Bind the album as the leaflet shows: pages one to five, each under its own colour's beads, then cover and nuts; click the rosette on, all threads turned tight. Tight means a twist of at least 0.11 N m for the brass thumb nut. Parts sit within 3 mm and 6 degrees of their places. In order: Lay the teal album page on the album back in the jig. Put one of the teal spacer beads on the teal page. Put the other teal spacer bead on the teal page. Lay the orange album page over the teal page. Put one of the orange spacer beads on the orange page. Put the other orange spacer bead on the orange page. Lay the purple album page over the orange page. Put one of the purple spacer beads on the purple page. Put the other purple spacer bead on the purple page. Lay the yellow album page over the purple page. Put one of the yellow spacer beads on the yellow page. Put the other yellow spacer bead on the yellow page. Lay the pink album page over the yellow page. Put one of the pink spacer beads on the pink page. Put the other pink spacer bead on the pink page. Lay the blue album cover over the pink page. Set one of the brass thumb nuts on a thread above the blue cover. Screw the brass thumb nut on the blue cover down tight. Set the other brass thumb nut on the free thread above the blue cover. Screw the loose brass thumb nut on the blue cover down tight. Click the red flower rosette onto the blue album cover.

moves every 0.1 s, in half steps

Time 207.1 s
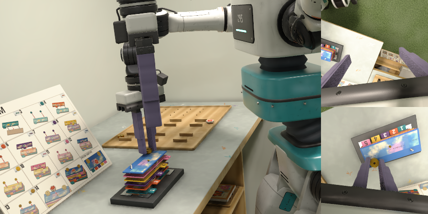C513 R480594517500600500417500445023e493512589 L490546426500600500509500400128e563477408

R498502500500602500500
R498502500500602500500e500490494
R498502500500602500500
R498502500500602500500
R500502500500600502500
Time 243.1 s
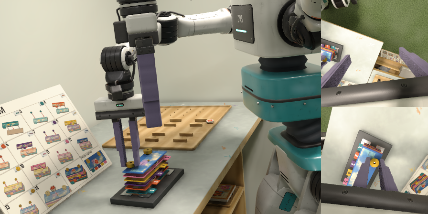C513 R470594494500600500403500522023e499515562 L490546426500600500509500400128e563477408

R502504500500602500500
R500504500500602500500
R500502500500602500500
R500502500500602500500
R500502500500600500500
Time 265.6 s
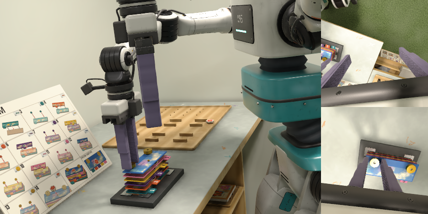C513 R469594494500600500527500596033e500514561 L490546426500600500509500400128e563477408

R500500500500400500500
R500500500500400500500
R500500500498400500500
R500500500498400500500
R500500500500400500500
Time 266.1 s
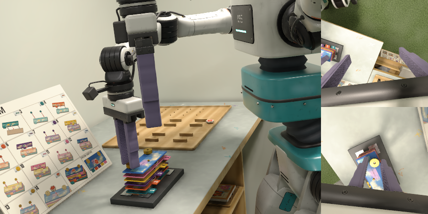C513 R470594494500600500437500578033e499515562 L490546426500600500509500400128e563477408

R500500500500406500500
R500500500500442500500
R500502500500480500500
hold
R500500500
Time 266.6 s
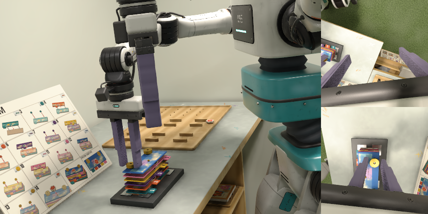C513 R470594494500600500414500551033e499516562 L490546426500600500509500400128e563477408

R500498500500502500479
R500498500500510500500
R500500500500522500500
R500502500500550500500
R500502500500580500500
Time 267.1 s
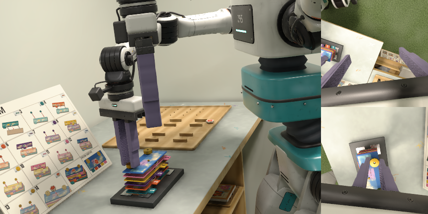C513 R470594494500600500432500573024e499516562 L490546426500600500509500400128e563477408

R500502500500592500500
R500504500500592500500
R500504500500594500500
R500504500500594500500
R500504500500594500500
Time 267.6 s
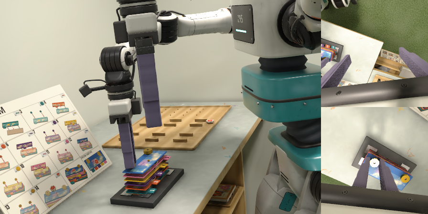C513 R470594494500600500513500599024e499515562 L490546426500600500509500400128e563477408

R500504500500594500500
R500504500500594500500
R500504500500588500500
R500504500500556500500
hold
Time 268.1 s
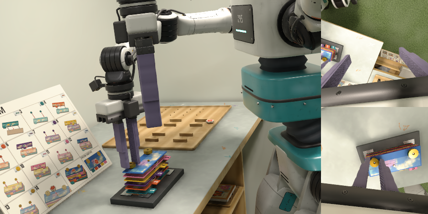C513 R470594494500600500573500569024e499514562 L490546426500600500509500400128e563477408

hold
hold
R500504500500534500500
R500504500500562500500
R500504500500546500500
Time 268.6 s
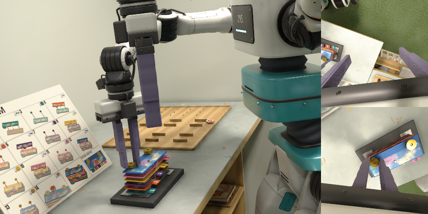C513 R470594494500600500589500547024e499513562 L490546426500600500509500400128e563477408

hold
hold
hold
R500504502502534500500
R500504502502562500500
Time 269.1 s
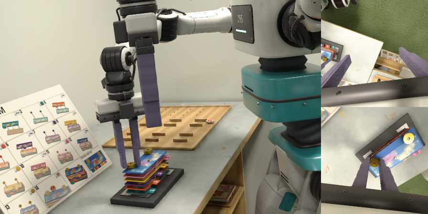C513 R470594494500600500596500528025e499513562 L490546426500600500509500400128e563477408

R500502502500544500500
R500502500500516500500
hold
hold
R500502500500532500500e502492500
